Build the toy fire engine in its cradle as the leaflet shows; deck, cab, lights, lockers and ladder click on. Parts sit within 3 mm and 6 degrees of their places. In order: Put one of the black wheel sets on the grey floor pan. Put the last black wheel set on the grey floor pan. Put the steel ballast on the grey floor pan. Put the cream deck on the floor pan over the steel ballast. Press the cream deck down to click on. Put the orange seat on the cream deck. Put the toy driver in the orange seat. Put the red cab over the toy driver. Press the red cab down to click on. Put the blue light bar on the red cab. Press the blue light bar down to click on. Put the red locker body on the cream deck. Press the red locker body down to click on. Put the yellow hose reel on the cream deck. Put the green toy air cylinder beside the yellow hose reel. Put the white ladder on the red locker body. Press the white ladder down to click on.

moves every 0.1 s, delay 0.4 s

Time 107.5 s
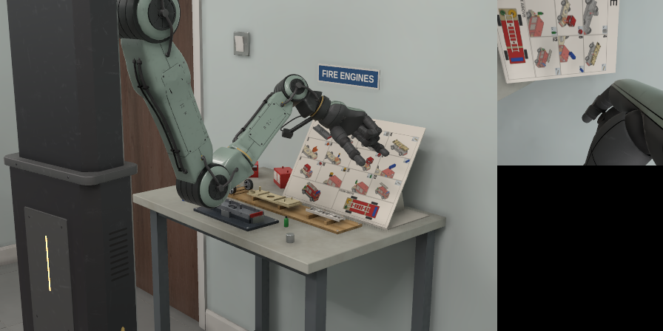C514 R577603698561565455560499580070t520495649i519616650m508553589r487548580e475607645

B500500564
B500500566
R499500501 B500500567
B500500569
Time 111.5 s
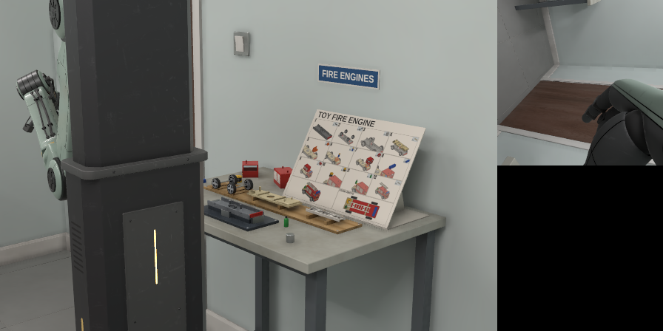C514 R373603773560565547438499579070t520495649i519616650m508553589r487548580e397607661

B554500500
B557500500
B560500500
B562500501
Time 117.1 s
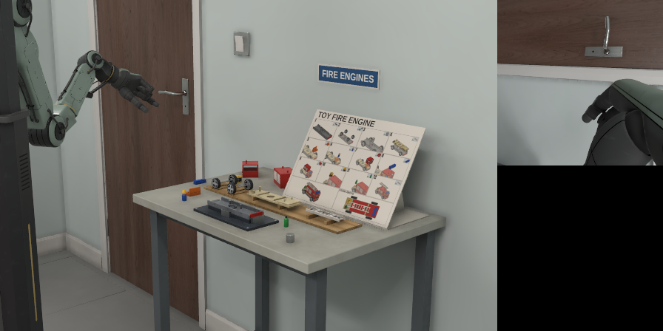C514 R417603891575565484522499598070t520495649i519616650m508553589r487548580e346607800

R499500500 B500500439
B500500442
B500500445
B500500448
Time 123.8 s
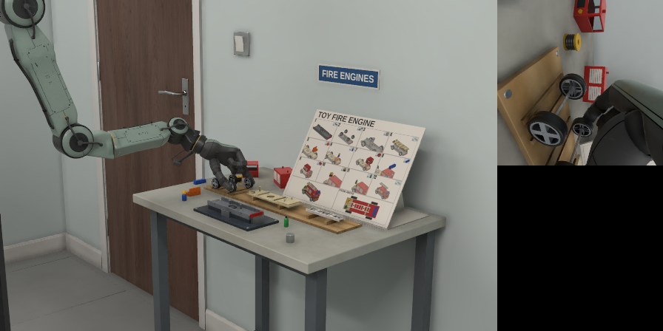C514 R493652811550564442576499565049t520510649i520604650m508553582r487548573e371609775

hold
hold
R500495493r499502499
R501490484
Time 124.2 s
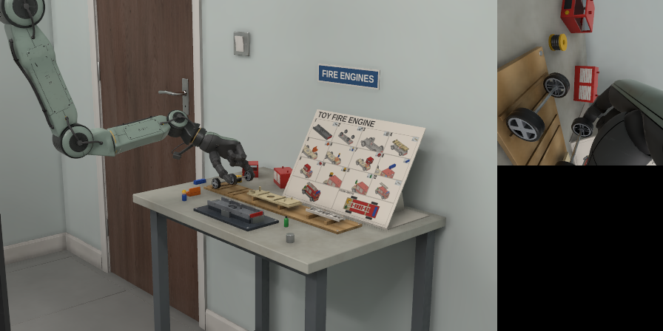C514 R493646811550564442576499565049t519510649i520604650m508553577r487550570e371609775

R502489473
R504491462
R505493454
R505496449
R505497448
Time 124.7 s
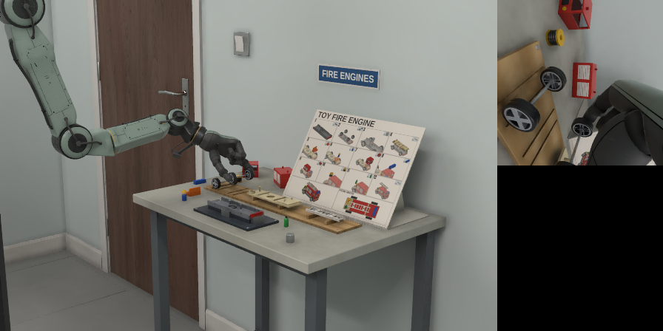C514 R493644808550564442576499565050t519510649i520604650m508554576r486552567e370610774

R504498447500500500500
R504499448
R505501448500499499500
R505503448
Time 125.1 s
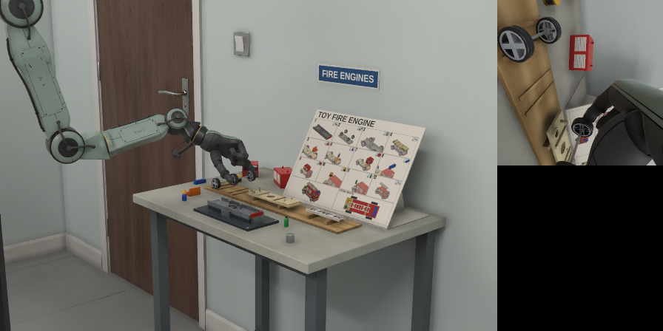C514 R495641789550564442576499565050t519510649i520604650m508554576r486552567e367612767

R504504448
R504506453
R504508461
R503510472t502516499i500484499
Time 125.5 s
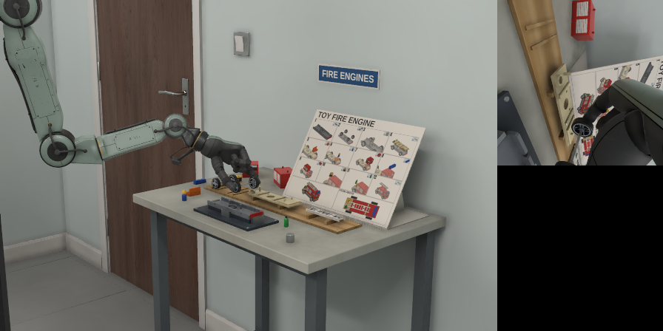C514 R497641766551565443575498566050t519510649i520604650m508554576r486552567e363613761

R501510483
R500506492
hold
hold
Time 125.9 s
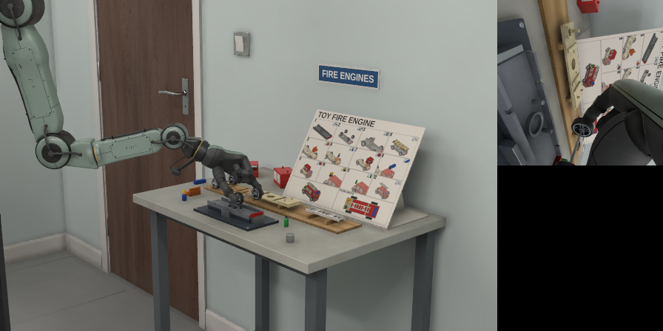C514 R499644745552564443575498566050t519510649i520604650m508554576r486552567e364613757

hold
R500503501499500501500
R500505502
R500506501499500501500
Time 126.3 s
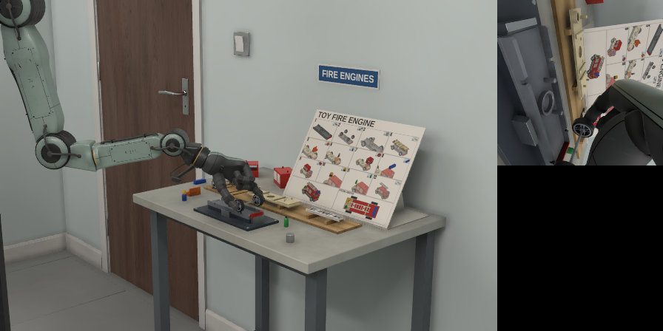C514 R500646740551564443575498566050t521510649i519604650m508554576r486552567e364612757

R500506500t500516499i502484500
R500505500
R500505500
R500505500
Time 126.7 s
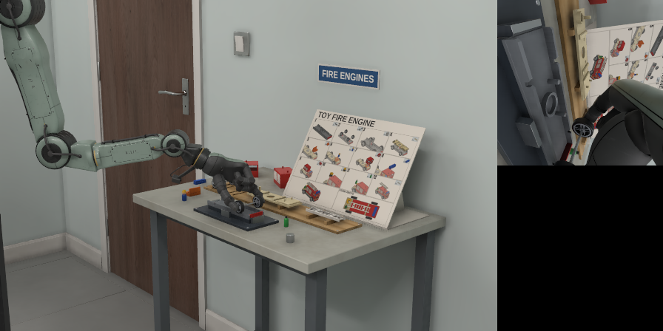C514 R500648741551564442575499566050t521510649i519604650m508554576r486552567e364612757

R500504500
R500503500
R500503500
R500503500
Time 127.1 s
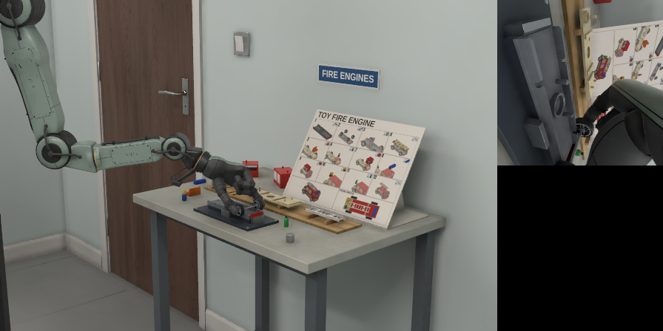C514 R500650741551564442575500566050t520510649i520604650m508554576r486552567e364612757

R500503500
R500503500
R500502501t499516499
R500501501
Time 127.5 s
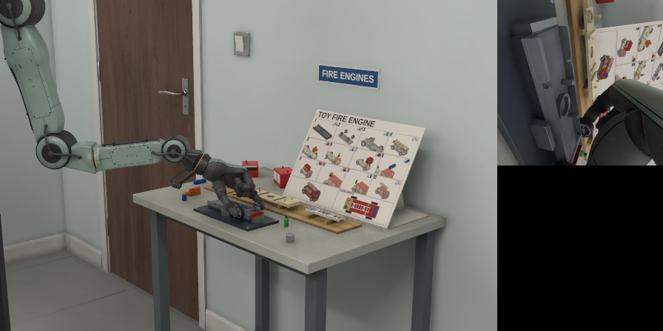C514 R500652741550564442575500566050t520510649i520604650m508554576r486552567e364612757

hold
hold
Rt501508500i501492500
Rt501500500i500499500
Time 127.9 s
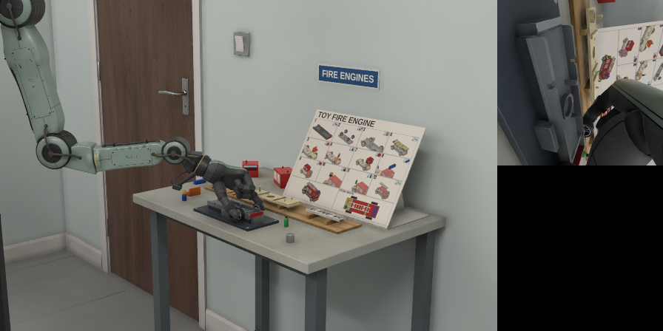C514 R500653741551564442575500566050t519510649i520604650m508554576r486552567e364612757

Rt500499500i500501500
hold
Rt500499500i500501500
Ri500501500
Rt500495500i500505500m500500501r500500501
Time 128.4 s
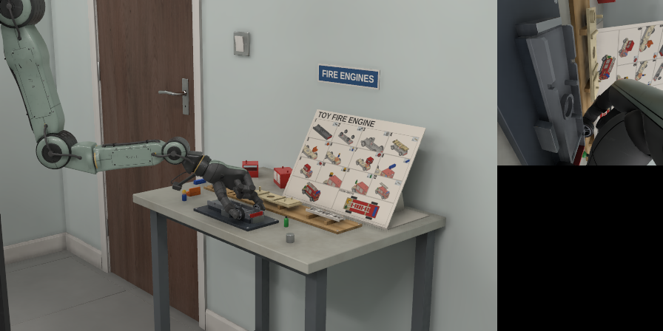C514 R500653741551564442575500566052t519509649i519606650m508554576r486552567e364612757

Rt500493500i500505500m500499506r500498505
Rt500495500m500500507r500499506
Ri501500500m500500507r500499506
R500498500i500499500m500500507r500499506
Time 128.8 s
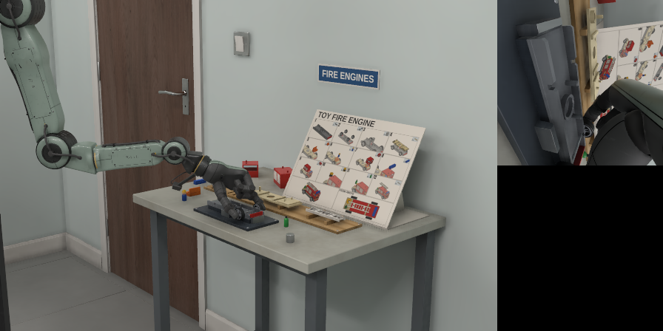C514 R500653741551564442575500566054t519507649i519607650m508554576r486552567e364612757

R500495500m500499506r501498505
R500491500r501498505
R500486500
R500482500m500500501
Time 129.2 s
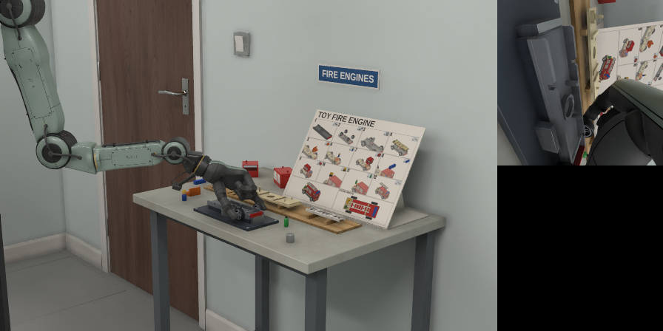C514 R500653741550564442575500566061t519502649i520611650m508553584r486551574e364612757

R500480500
R500484500
hold
hold
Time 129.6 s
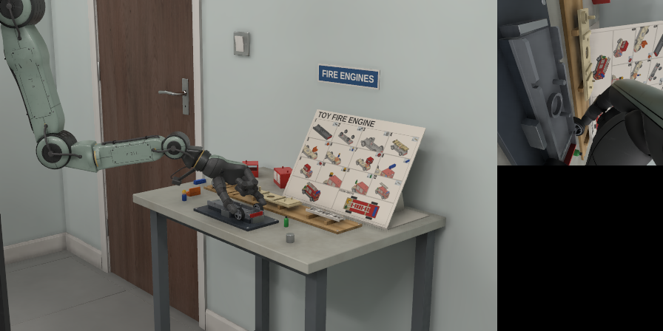C514 R500648741551564442575500566061t519502649i519611650m508552589r487548580e364612757

hold
hold
R498497508t500497500i500503500
R496494519t500494500i500506500
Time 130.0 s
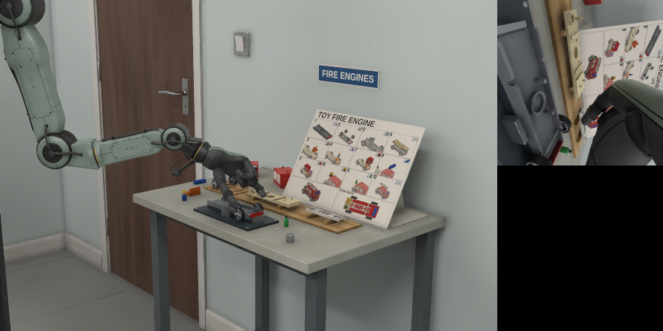C514 R500643741551564442575500566061t519502649i519611650m508552589r487548580e365612757

R493493531
R490493540
R489493547
R488494551
R488495553
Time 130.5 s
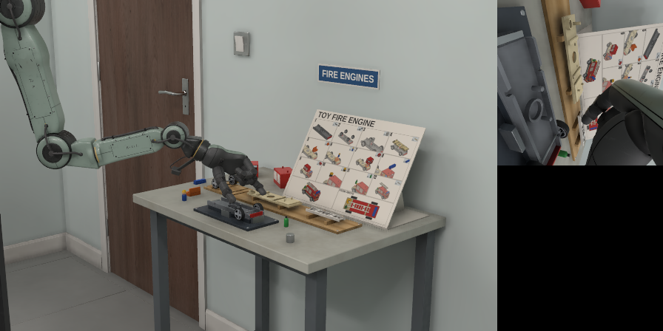C514 R499642745551564442575500566065t519499649i519614650m508552589r487548580e364612758

R488497554501501500500
R488498554
R488499554
R488501554
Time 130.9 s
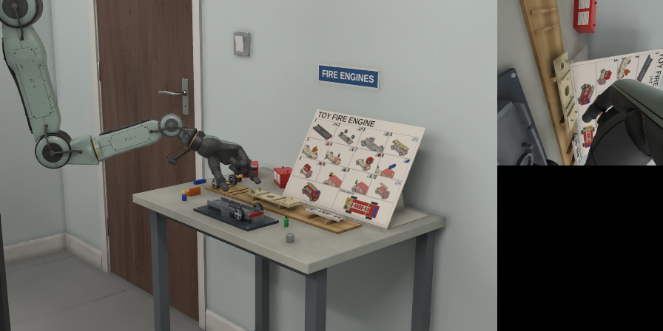C514 R494639764550564442575500566070t519496649i519617650m508552589r487548580e361613761

R488502553
R488504553
R488506553
R489508548
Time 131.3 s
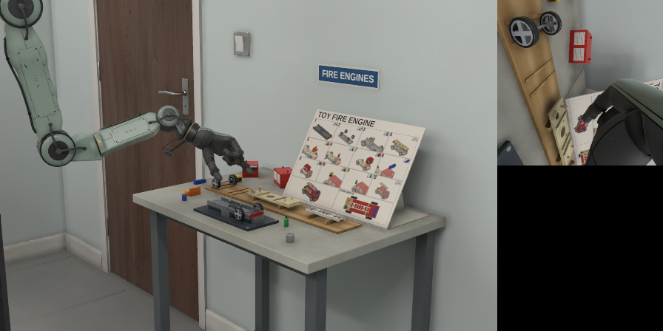C514 R489638788550564442576500565070t519496649i519617650m508552589r487548580e362613766

R491509540501500500500
R494510529
R496509519
R498505509
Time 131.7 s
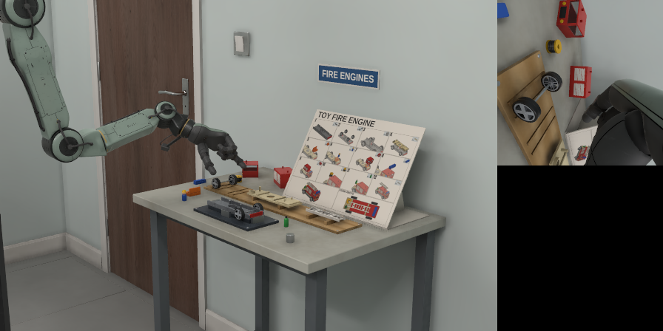C514 R483640812550564442576500565070t519496649i519617650m508552589r487548580e365611773

hold
hold
R500500499500500500500
R500500500
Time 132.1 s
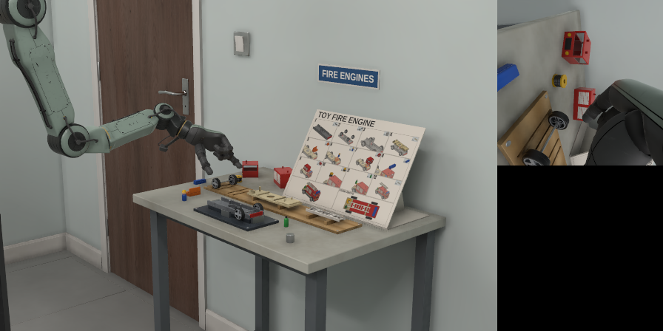C514 R480644826550564442576499564070t519496649i519617650m508552589r487548580e367610779

R500501500
R500505500
R500511500
R500515500
R500517500
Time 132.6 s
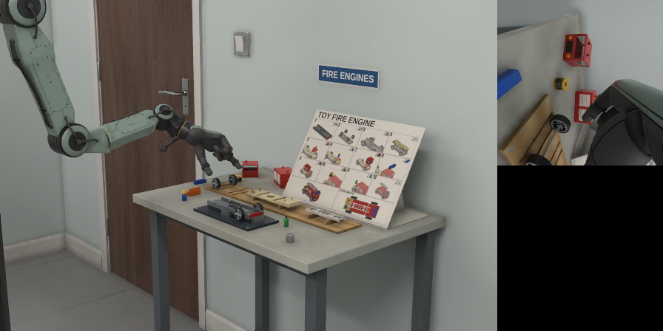C514 R480644826550564442576499565070t519496649i519617650m508552589r487548580e367609779

R500515500
R500511500500501500500
R500507500
R500505500
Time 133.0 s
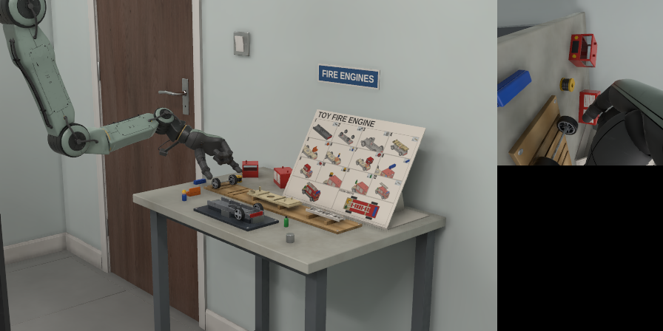C514 R480648826550564442576499564070t519496649i519617650m508552589r487548580e367609779

hold
hold
hold
Rt500503500i500496500
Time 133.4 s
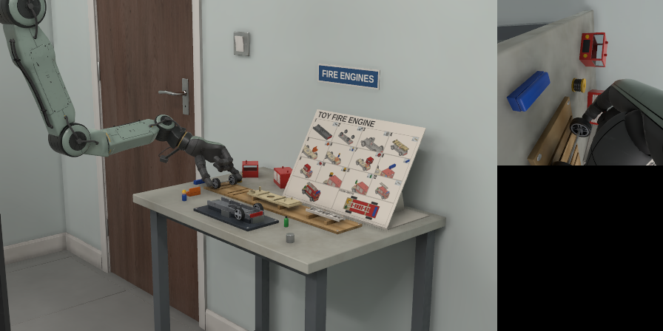C514 R480653826549564441577499564070t519496649i519617650m508552589r487548580e368609780

Rt500505500i500494500
hold
Rt500505500i500495500
Rt500505500i500494500
Rt500505500
Rt500505500i500495500
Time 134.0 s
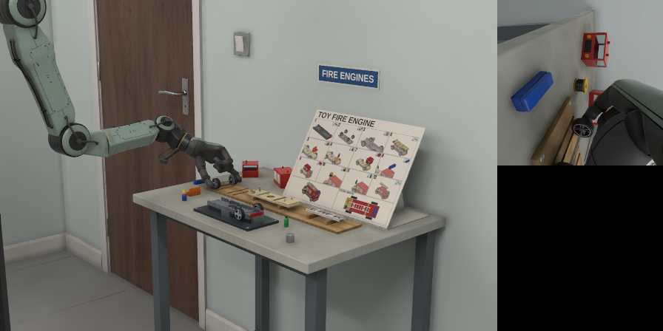C514 R480654826549564441577499564065t519498649i519613650m508552589r487548580e368609780

Rt500504500i500494500
Rt500504500
hold
Rt501509500i501491500m500500497r500500497
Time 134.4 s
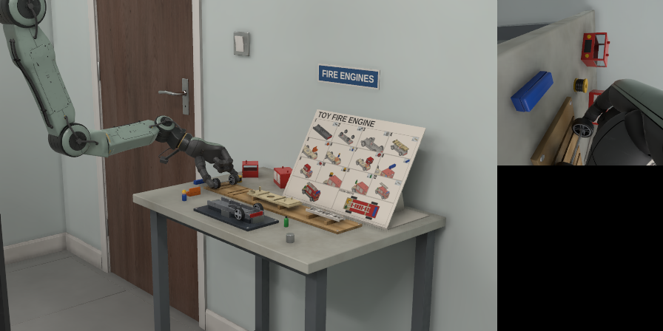C514 R480654826549564441577499564056t519504649i519606650m508552589r487548580e368609780

Rt501515500i502485500m500500496r500500496
R500499500t500516500i501484500
R500498500t500518499i501483499m500500496r500500496
R500495500m500500496
R500491500m500500496r500500497
R500487500m500500496r500500497
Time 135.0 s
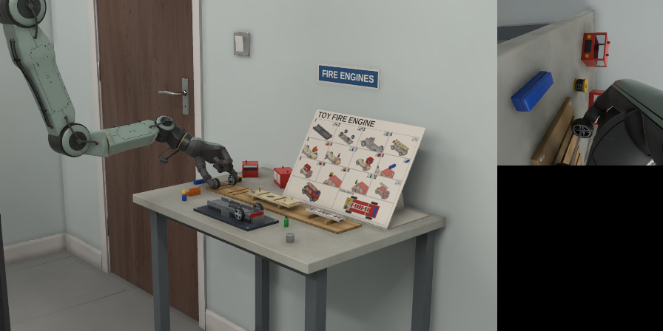C514 R480654826549564441577499564051t520507649i520603650m508553587r487548577e368609780

R500484500
R500486500m500500496r500501497
R500493500
R500498500
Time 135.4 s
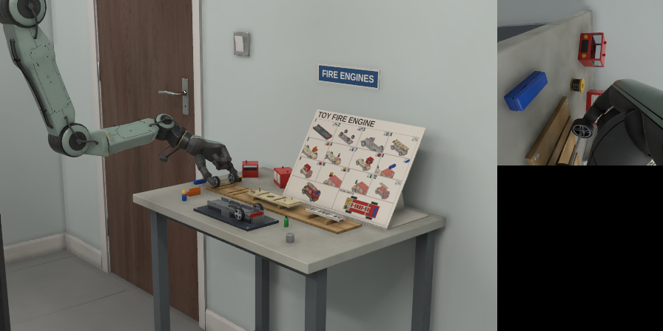C514 R480652826549564441577499564050t519508649i519602650m508553582r487548573e367609780

Rm500501498r499501498
hold
R500497497
R500493491r500502499
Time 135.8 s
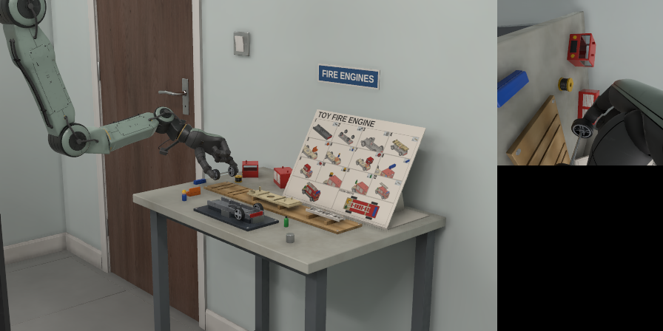C514 R480647826549564442577499564050t519508649i519602650m508553578r487549570e367609780

R500490482
R500490472
R501491463
R501494456500499500500
R500496454
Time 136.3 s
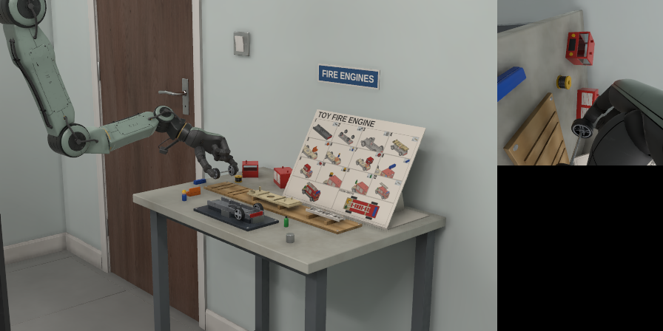C514 R480645825549564441577499564051t519508649i519602650m508554576r486551568e367610779

R500498453
R501499453
R501500453
R501501454500500499500
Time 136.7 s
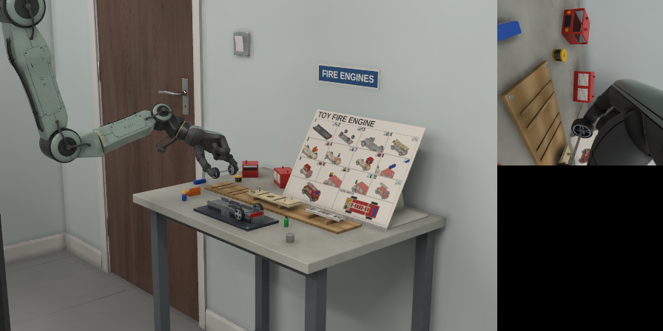C514 R480641809550565442576499565051t519508649i519602650m508554576r486552567e362612771

R500504454
R500505456
R500506461
R500509470
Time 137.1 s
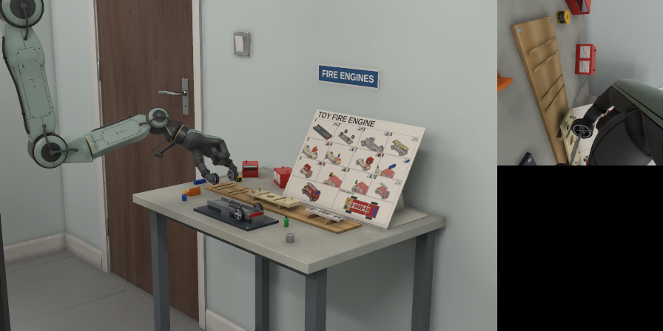C514 R481641789550565442576499565051t519508649i519602650m508554576r486552567e354614763

R501510481
R500508490
hold
R500501500
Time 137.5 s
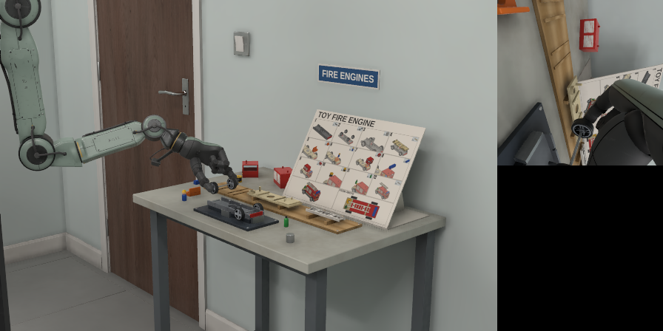C514 R481643770551565443576498565051t519508649i519602650m508554576r486552567e348614759

hold
hold
R500502500
R499505500
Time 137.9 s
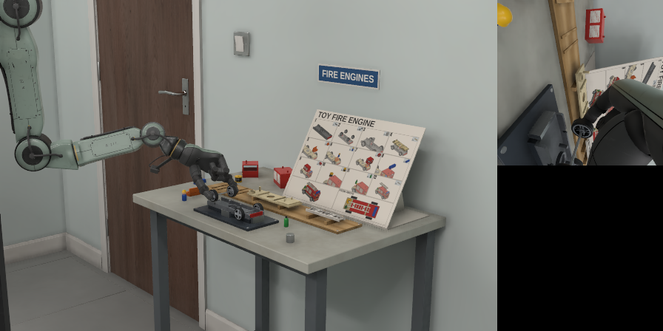C514 R481646764551564443576498565051t519508649i519602650m508554576r486552567e347614759

R499506500
R499506500
R500506500
R500506500
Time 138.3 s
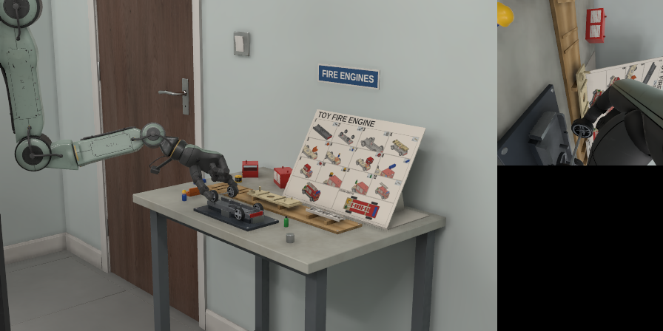C514 R481647764551564442576498565051t519508649i519602650m508554576r486552567e347614759

R500506500
R500506500
R500505500
R500504500
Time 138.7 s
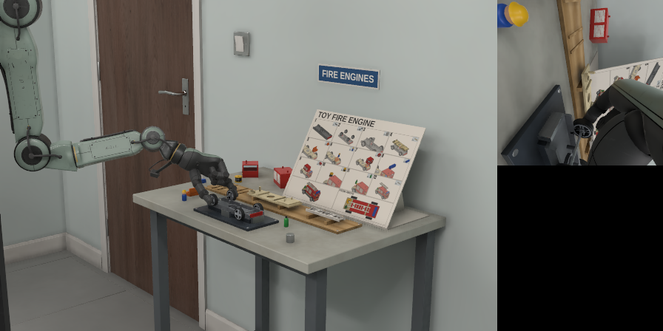C514 R481650764550564442576498565051t519508649i519602650m508554576r486552567e347614758

R500504500t502517499
R500503500
R500502500
hold
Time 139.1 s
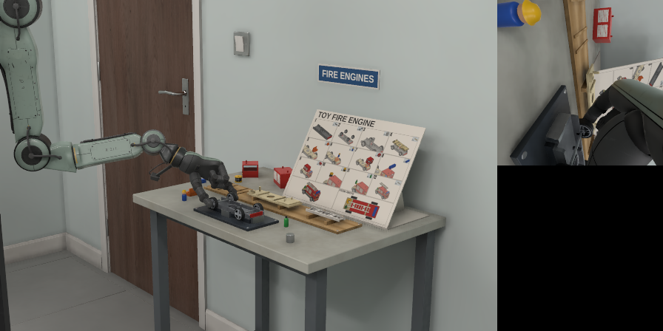C514 R481652764550564442576498565051t519508649i519602650m508554576r486552567e347614758

hold
Rt501509500i501492500
Rt501500500i500499500
Rt500499500i500501500
hold
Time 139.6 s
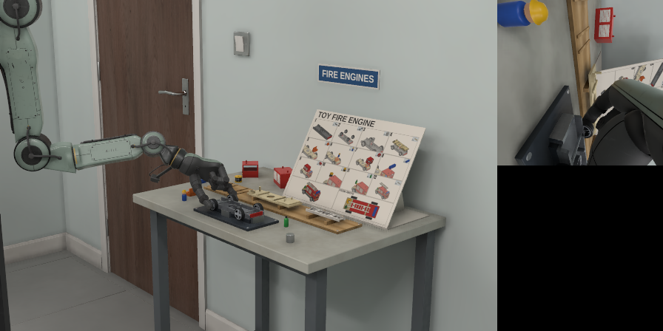C514 R481653764550564442576498565051t519508648i519602650m508554576r486552567e347614758

Rt500499500i500501500
Ri500501500
Rt501495500i500505500m500500501r500500501
Rt500494500i500507500m500499506r500498505
Rt500496500i500505500m500500507r500499506
